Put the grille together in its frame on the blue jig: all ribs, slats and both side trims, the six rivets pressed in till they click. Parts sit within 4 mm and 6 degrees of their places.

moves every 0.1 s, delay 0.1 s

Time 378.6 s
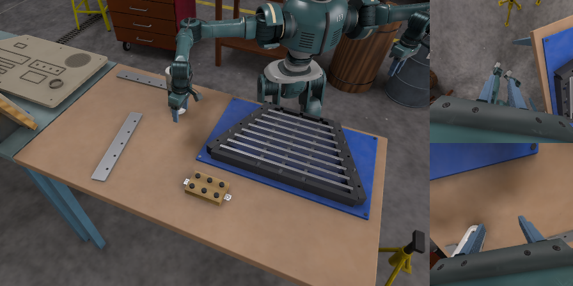C549 R461710470493600503462500407072e475659543 L682686505500600501416500445028e738641554

R448500506499500499500e501500494
R449500509499499499500e501499492
R450500512499499499500e501499490
R452500517499500499500e502500489
R454500523500500499500
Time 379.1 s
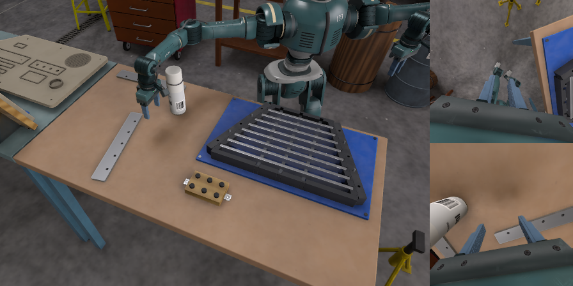C549 R433710476496600501462500407072e476659539 L682686505500600501416500445028e738641554

R458500530500499499500
R465500536499499499500
R473500543499500499500
R482500548
R492500551500499500500e497504543 Le500499500
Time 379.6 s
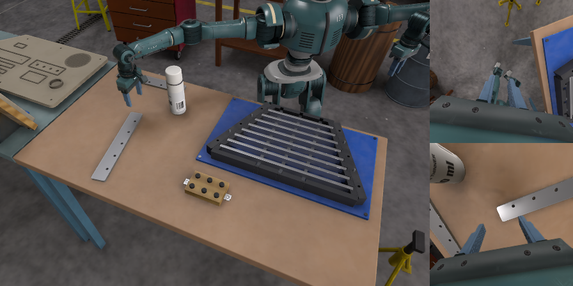C549 R415711498498600500463500407072e475659544 L682686505500600501416500445028e738641554

R500500552500499499500e500506550
R505500552e504504552
R507499553e507504550
R507499552
R507501552500500499500
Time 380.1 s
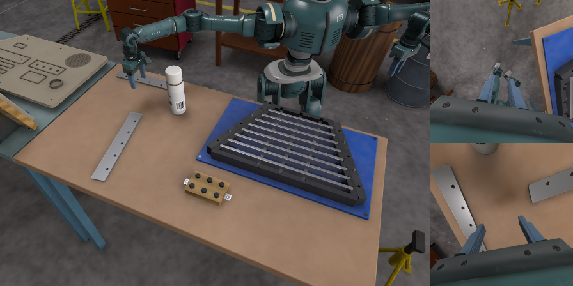C549 R417710527499600500464500407072e478661571 L682686505500600501416500445028e738640554

R507503553
R507506551e514506535
R506516544500500499500
R505525534
R503527520
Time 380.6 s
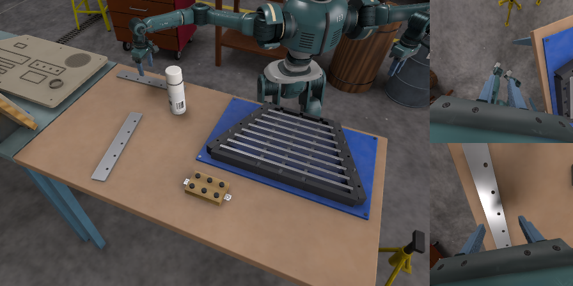C549 R420717552500600500464500407072e485665589 L682686505500600501417500445028e738641554

R501523509
R500513502
R500504500500500500500
hold
hold
R500500500
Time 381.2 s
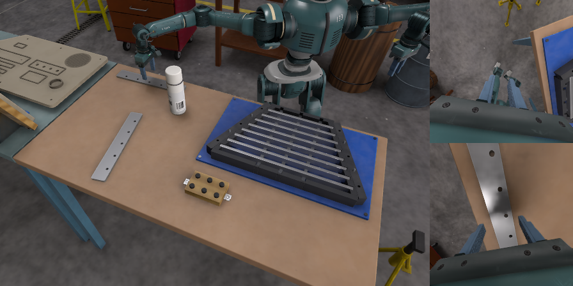C549 R420724554500600500464500407072e486667591 L682686505500600501416500445028e738641554

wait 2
R500511500
R500522501
R500525500e500514497
R500523500
R500514500
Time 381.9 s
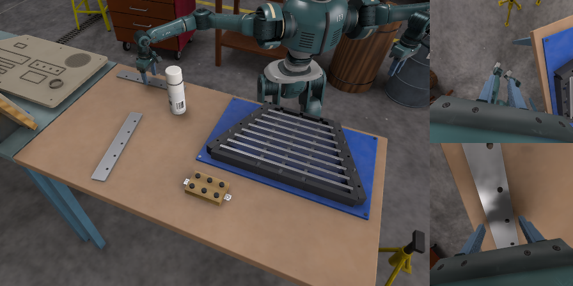C549 R420734554501600500464500407072e487672590 L682686505500600501416500445028e738640554

R500504501
R500500500
R500500500500500500460
R500500500500500500460
R500500500500500500460
R500500500500500500460
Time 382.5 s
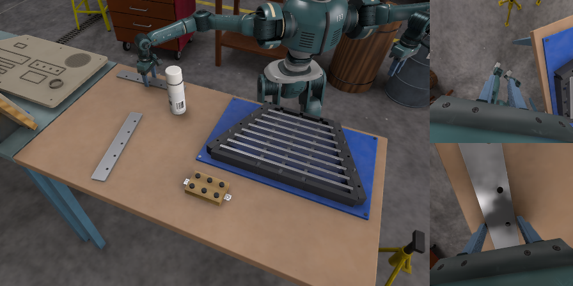C549 R421735554500600500464500407057e487673590 L682686505500600501416500445028e738640554

R500500500500500500490
R500500500500500500490
R500500500500500500490
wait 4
R500488500
R500475500
R500461500
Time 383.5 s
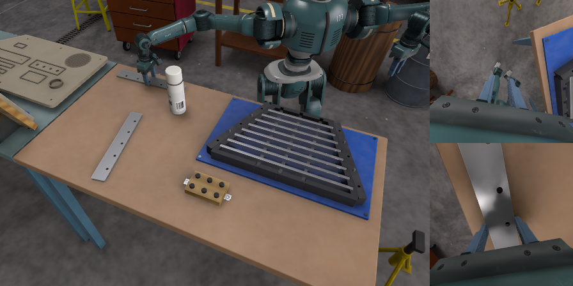C549 R420732554500600500464500407056e487670590 L682686505500600501416500445028e738640554

R501451499e500481503
R501446499e499479501
R502445499500501500500e497477499
R503445497e498476497
R503444497500502500500e498477495
